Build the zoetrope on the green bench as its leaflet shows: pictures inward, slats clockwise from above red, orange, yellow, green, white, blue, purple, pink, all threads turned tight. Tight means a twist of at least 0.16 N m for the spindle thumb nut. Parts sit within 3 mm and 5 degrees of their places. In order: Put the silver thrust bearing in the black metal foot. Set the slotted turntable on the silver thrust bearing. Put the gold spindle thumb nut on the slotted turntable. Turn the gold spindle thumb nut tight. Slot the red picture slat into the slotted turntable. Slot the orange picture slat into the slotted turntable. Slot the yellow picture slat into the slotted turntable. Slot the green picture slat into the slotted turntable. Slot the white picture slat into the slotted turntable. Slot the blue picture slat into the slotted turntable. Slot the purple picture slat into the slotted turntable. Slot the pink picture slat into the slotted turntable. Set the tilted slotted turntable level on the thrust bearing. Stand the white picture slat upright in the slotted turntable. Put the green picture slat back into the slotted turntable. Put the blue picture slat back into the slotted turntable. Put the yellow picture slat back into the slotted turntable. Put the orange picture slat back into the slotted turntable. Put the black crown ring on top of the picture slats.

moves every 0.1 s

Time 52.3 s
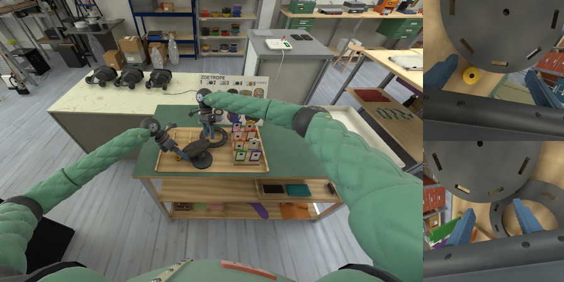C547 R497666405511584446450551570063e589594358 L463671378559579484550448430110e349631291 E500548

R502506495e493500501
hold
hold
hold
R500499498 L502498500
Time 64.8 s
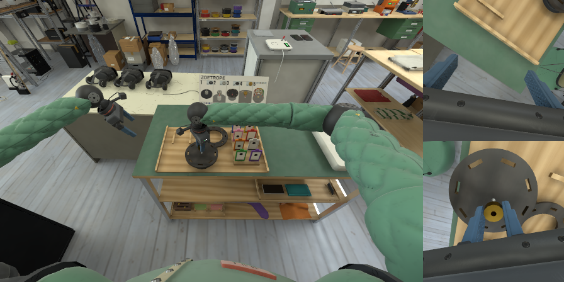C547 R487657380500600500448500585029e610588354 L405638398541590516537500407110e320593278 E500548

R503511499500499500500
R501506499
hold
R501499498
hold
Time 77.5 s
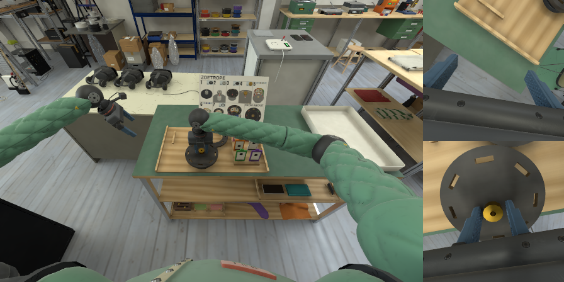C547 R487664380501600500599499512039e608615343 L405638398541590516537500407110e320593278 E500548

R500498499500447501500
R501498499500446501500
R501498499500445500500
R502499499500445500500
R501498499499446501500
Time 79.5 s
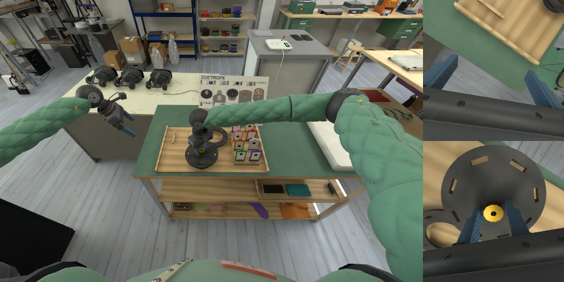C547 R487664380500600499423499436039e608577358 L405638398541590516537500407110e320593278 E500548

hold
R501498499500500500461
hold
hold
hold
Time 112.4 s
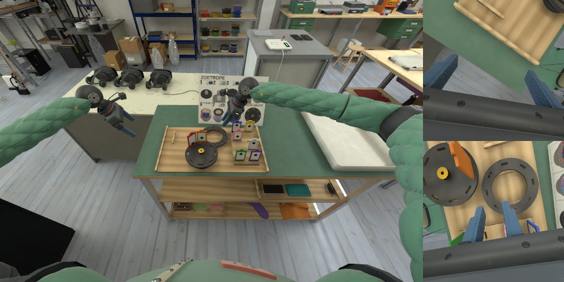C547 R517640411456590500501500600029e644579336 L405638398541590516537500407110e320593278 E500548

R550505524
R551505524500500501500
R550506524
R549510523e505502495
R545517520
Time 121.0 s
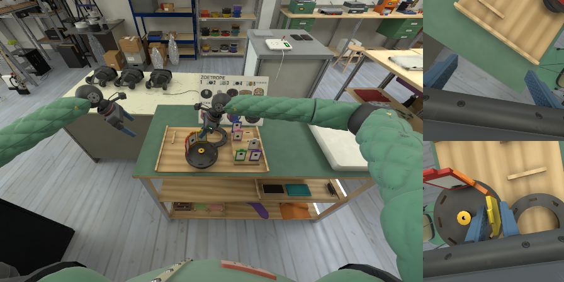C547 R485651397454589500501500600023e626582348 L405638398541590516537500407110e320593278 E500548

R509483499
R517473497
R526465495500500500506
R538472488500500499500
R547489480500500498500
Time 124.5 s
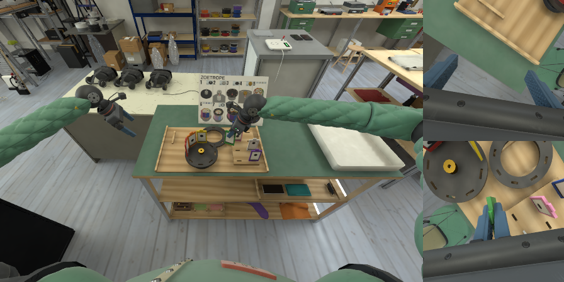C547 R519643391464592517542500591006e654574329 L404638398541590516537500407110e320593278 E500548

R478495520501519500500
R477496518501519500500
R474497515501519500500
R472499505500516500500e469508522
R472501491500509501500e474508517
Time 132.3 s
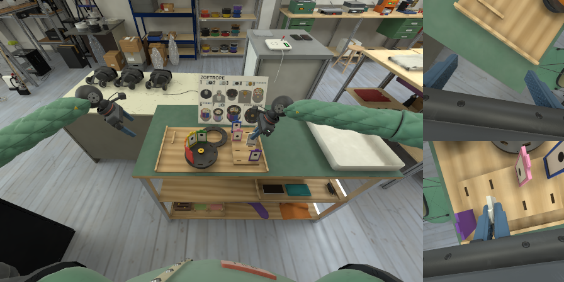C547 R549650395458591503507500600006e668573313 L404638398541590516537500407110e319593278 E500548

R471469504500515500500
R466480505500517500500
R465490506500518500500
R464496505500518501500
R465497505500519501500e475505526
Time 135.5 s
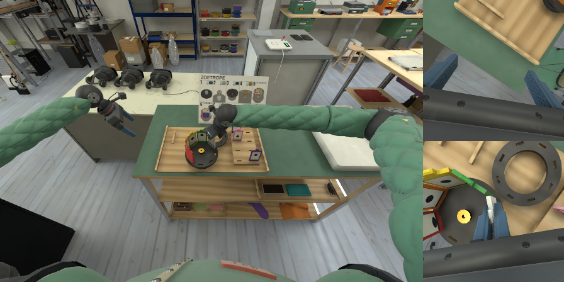C547 R498650393471591531573500569006e635584342 L405638398541590516537500407110e320593278 E500548

R494499504500487500500
R491499505500482501500e491492508
R490498505500480501500
R490498504500480500500
R490499503500480500500
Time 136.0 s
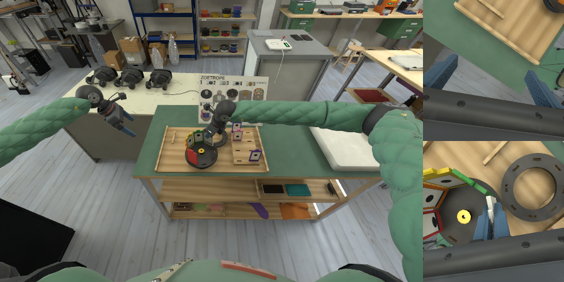C547 R494651396463591520549500587006e633580344 L405638398541590516537500407110e320593278 E500548

R490498502500481501500
R490498501500481501500
R489499501500480500500
R489499500500480500500
R490499499500482500500
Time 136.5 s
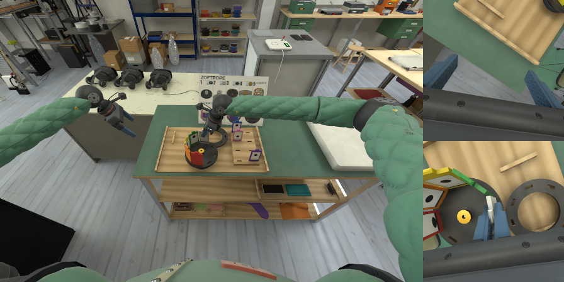C547 R488651397458591506515500599006e627579348 L405638398541590516537500407110e320593278 E500548

R492499498500485500517
R495499498500490500500
hold
hold
hold
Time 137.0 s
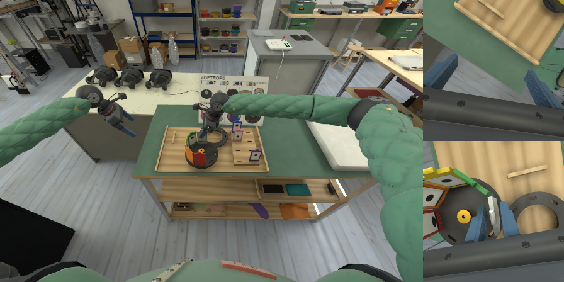C547 R485651397458591500500500600023e625579349 L405638397541590516537500407110e320593278 E500548

hold
hold
R505490499
R510480499e503490501
R518469501e510485498
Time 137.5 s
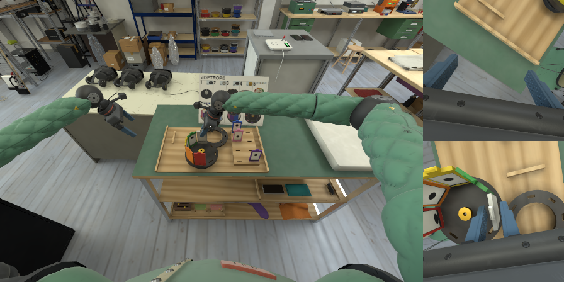C547 R487647397458591500500500600023e627577349 L405638397541590516537500407110e320593278 E500548

R524465504500500500506e515484495
R534476514500500501500e518491491
R540492524e516499490
R544504530500501501500e514504490
R543506532500500502500
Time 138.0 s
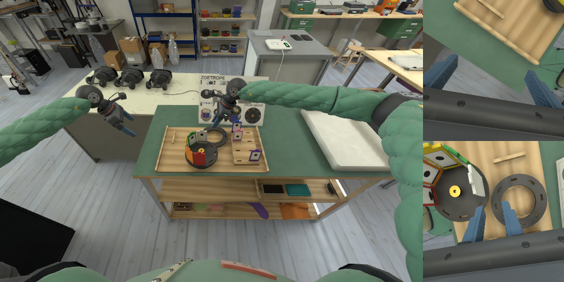C547 R504639407457590500501500600029e637572344 L405638398541590516537500407110e320593278 E500548

R544507532500500502500
R542507530
R543509529500501501500
R544511529
R539518525
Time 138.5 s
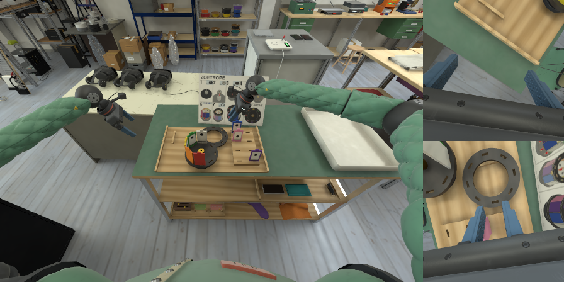C547 R526644423454589500501501600029e644575337 L405637398541590516537500407110e320593278 E500548

R530524519
R517531510501500500500e492515502
R507532503e489516504
R502529499e489515504
R501521499
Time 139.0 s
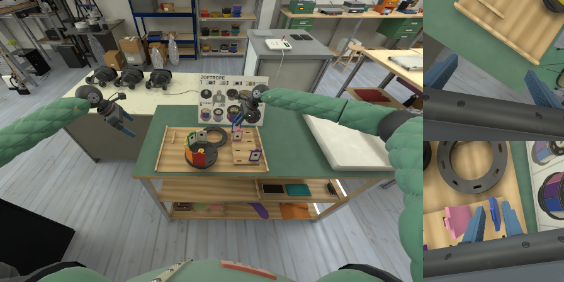C547 R534660429454589500501500600029e643581336 L404638397541590516537500407110e319593278 E500548

R501510499
R501503498
hold
hold
R501499499500500500472
hold
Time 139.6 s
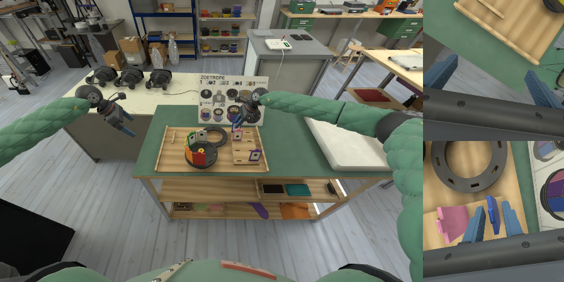C547 R534662429454589501501500600029e642582336 L404638398541590516537500407110e319593278 E500548

hold
hold
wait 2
R501497499
R501489499
R501479499
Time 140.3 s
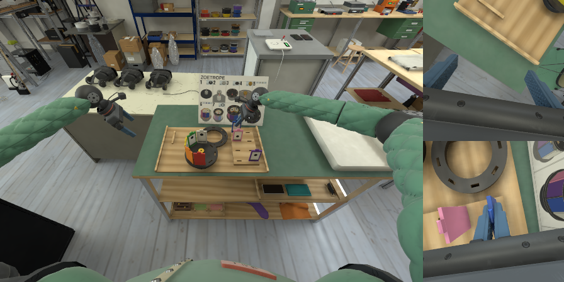C547 R534661429454589501501500600006e643582336 L404638397541590516537500407110e319593278 E500548

R501467499500502500500
R501457499500504500500
R501448499500505500500
R500446498500505500500
R495450494500508500500e502478503
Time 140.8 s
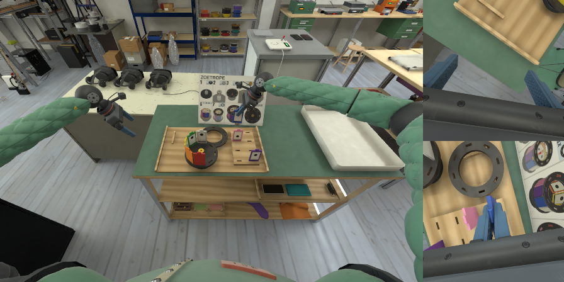C547 R534640429455589504508500600006e647573335 L404637397541590516537500407110e319593278 E500548

R489459488500512501500
R482475481500515501500
R478491476500518500500
R475500474500519500500
R475503473500519500500
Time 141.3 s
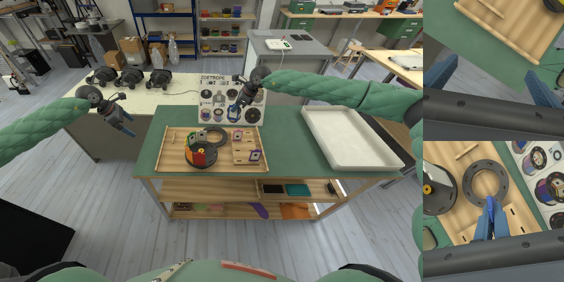C547 R524629420457589516535500594006e649566335 L404638398541590516537500407110e319593278 E500548

R475507473500519500500
R476511474500519500500
R476517473500519500500
R476521472500518500500
R476520474500515501500e481516512
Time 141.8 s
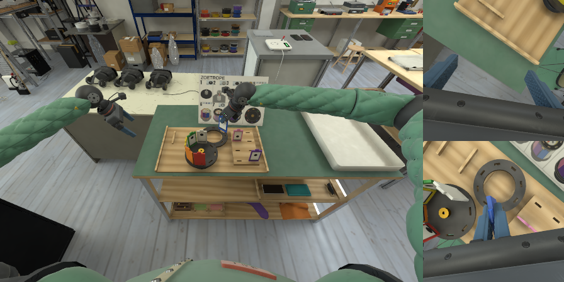C547 R511637406465589529564500577006e645570338 L405638398541590516537500407110e320593278 E500548

R477516475500512501500
R477511476500507500500
R478507476500503500500
R483506481500501500500
R489507487
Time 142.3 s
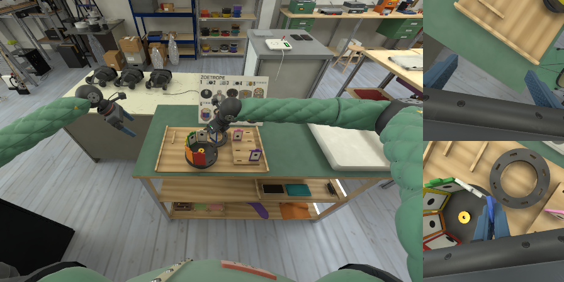C547 R500643395469589533573500568006e638576342 L405637398541590516537500407110e320593278 E500548

R495508493
R499508497
R501505498
R501501499
hold
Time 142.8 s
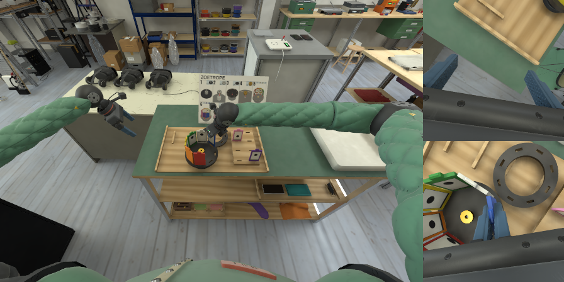C547 R498647393469589533573500568006e636579342 L405637398541590516537500407110e320593278 E500548

hold
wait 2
R501499499
R501500499
R501501498
R501503498
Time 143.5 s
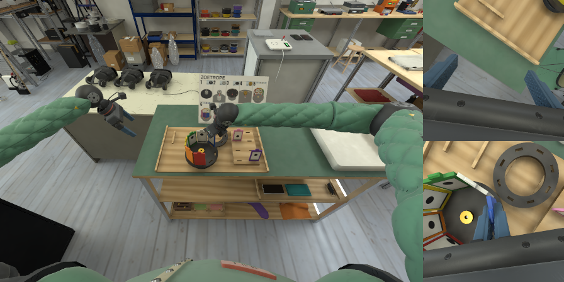C547 R498647393469589533573500568006e636579342 L405637398541590516537500407110e320593278 E500548

R501504499
R501505499e495501503
R501505498
hold
R501501498
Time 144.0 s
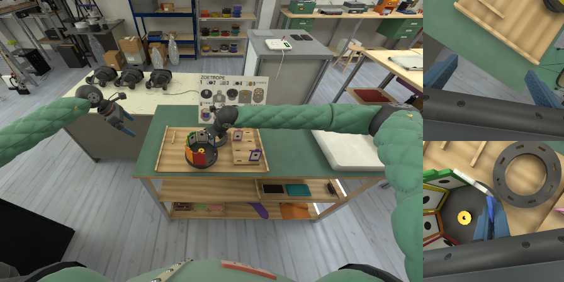C547 R498650393469589533573500568006e636580342 L405638398541590516537500407110e320593278 E500548

R501499499
hold
hold
R498498501500494500500
R494498504500486500500
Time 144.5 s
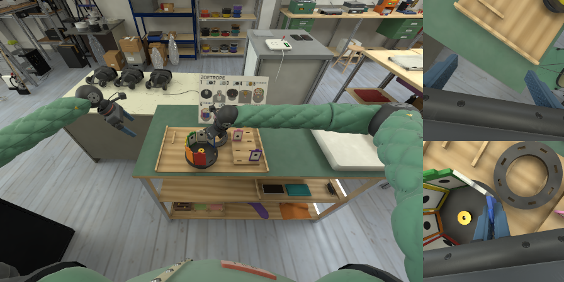C547 R497650394467589531569500573006e636579343 L405638398541590516537500407110e320593278 E500548

R491498505500481500500
R491499505500481500500
R490499504500481501500
R490498503500480501500e487492510
R490498502500480500500e486495510
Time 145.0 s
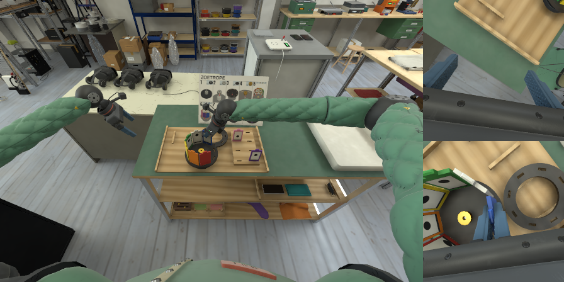C547 R492650397458589518539500592006e633575345 L405638398541590516537500407110e320593278 E500548

R489498501500480500500e484499510
R489500500500481500500e483501510
R489499500500481501500e483500510
R490499499500482500500e483503509
R492499498500484500517e484505508
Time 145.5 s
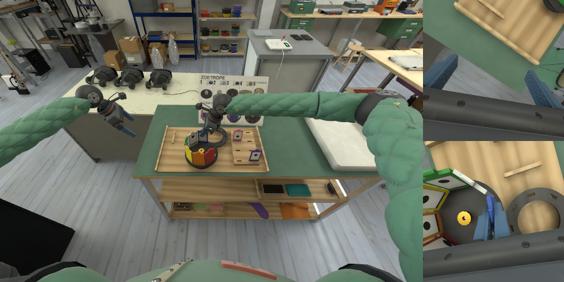C547 R486650397455589503506500600006e627574349 L405638398541590516537500407110e320593278 E500548

R495499498500490500500
hold
hold
hold
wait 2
R505490499
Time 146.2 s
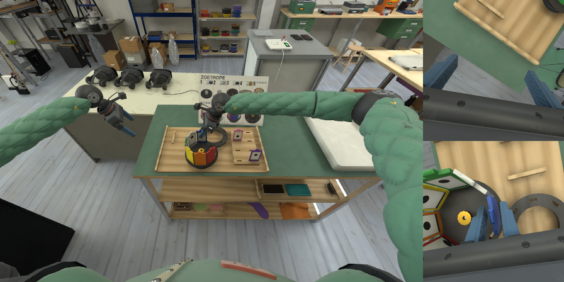C547 R485650397454589500501500600023e625574350 L405637398541590516537500407110e320593278 E500548

R511480498
R519469498
R527467495500500500506
R538476490
R547491485500500499500e532494479
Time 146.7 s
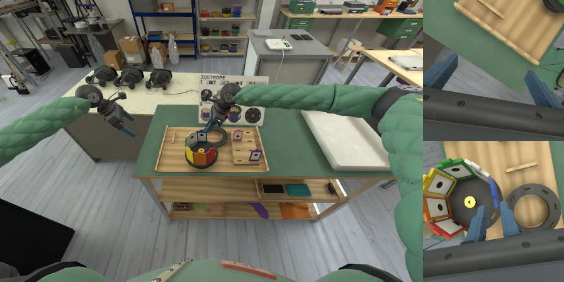C547 R496638396454589501501500600024e636568345 L405637397541590516537500407110e320593278 E500548

R552503482500499498500e533497476
R552505482500499498500e533498474
R551506481500500498500e532501472
R551505481499500498500e531500471
R551506481499500498500e530498470
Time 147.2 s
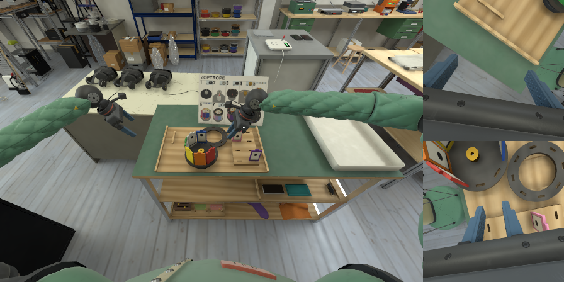C547 R522641387458591500500500600029e656566329 L404638398541590516537500407110e319593278 E500548

R552507481500500498500e529499468
R552509481e529498466
R550512482500500499500e526500467
R544517485
R536523488
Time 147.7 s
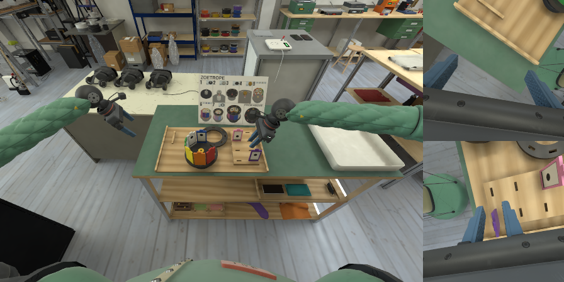C547 R547647378459591501501500600029e672565310 L404637398541590516537500407110e319593279 E500548

R521529493
R509533497
R502530499
R500521499
R500510499
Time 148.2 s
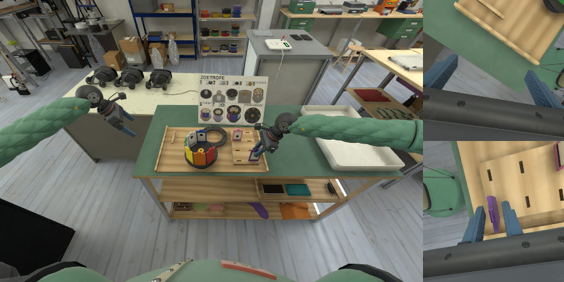C547 R553662377460591500501500600029e673570306 L404638398541590516537500407110e319593279 E500548

R500502498
hold
hold
hold
hold
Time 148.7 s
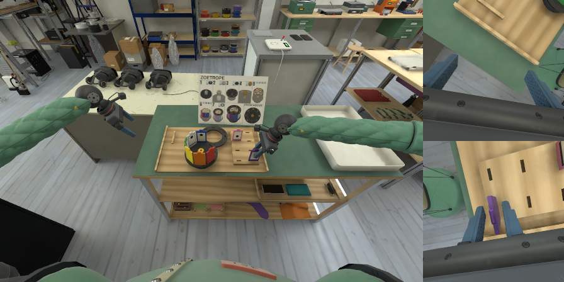C547 R553663377460591500501500600029e673571307 L404637398541590516537500407110e319593279 E500548

R500499500
hold
R500498500
hold
hold
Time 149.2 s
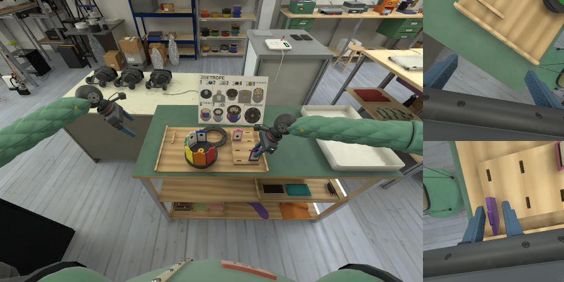C547 R553663377460591500501500600029e673571307 L404637398541590516537500407110e319593279 E500548

hold
R501499498
R501500498500500500472
R501500498
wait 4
R501497499
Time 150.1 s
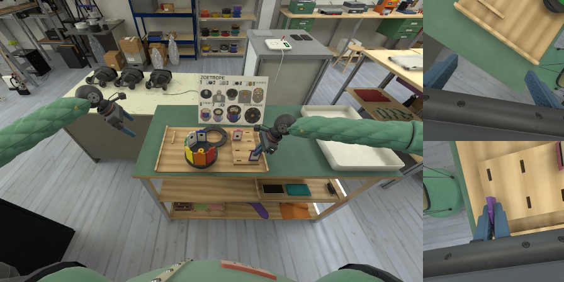C547 R553663377460591500501500600006e673571307 L404638398541590516537500407110e319593279 E500548

R501490499
R499481500e498493505
R494470502500503500500e496490508
R488465506500506500500e494488512
R479463511500510500500
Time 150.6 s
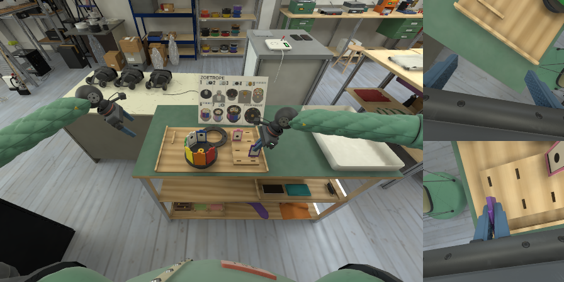C547 R550652378460591502505500600006e673567308 L404638398541590516537500407110e319593279 E500548

R471468515500514500500
R465479518500517500500
R463490519500518500500
R464496520500518500500
R464496520501519500500e470504534
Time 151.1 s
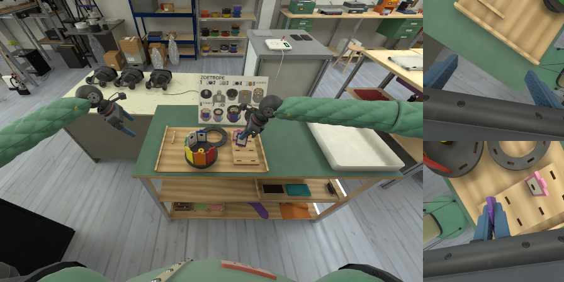C547 R533643388462592513533501594006e663566322 L404638398541590516537500407110e319593279 E500548

R465496519501518500500
R464495518501518500500
R464496519501519500500
R464497518501519500500
R464498512500516501500e463507529
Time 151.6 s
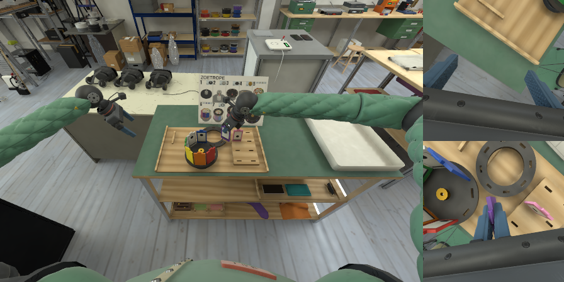C547 R514642398469592525562500578006e647569337 L404638398541590516537500407110e320593278 E500548

R466499504500513500500
R472501492501507500500
R476502483501503500500
R483504482
R490506487
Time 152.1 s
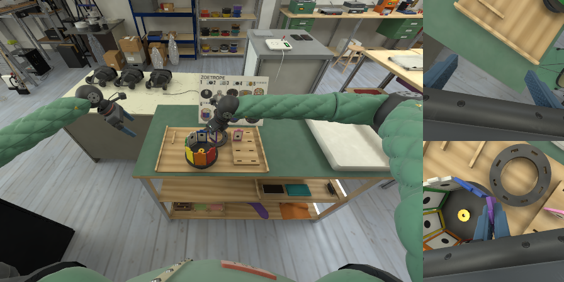C547 R500643395472591529572500570006e636572344 L405638397541590516537500407110e320593278 E500548

R496508493
R499508497
R500505499
hold
hold
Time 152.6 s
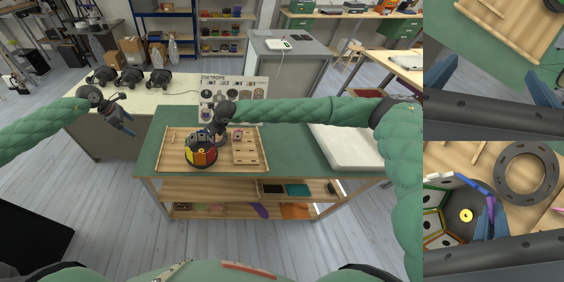C547 R498647393472591529571500570006e634575345 L405638398541590516537500407110e320593278 E500548

hold
hold
hold
R502499498
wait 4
R501500499500501500500
